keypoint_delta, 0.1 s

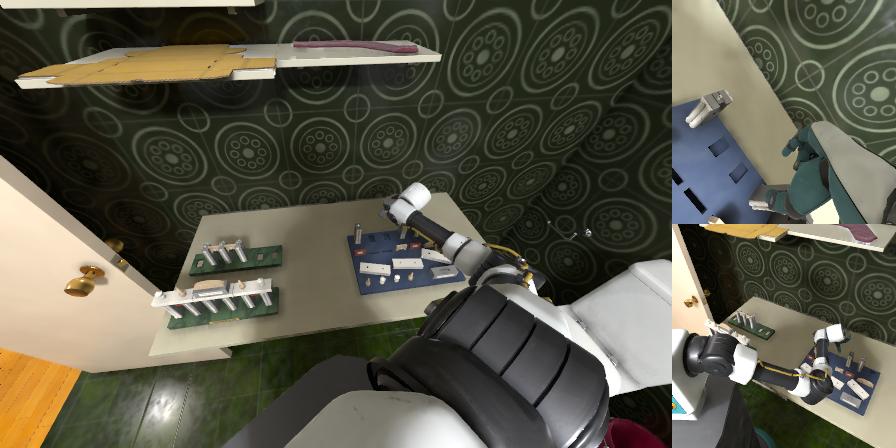R 222 623 636, 21 97 10, -40 -1 92, 32, tips 15 15 124, 15 79 125, 6 43 74, -10 40 66, -22 39 60. Base. Head -38 46. Camera 764, 0 72 69, 100 0 0

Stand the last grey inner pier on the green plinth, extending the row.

R558501511498501501495502500t500500500i500500500m500500499r500500500l501500500 B500500500
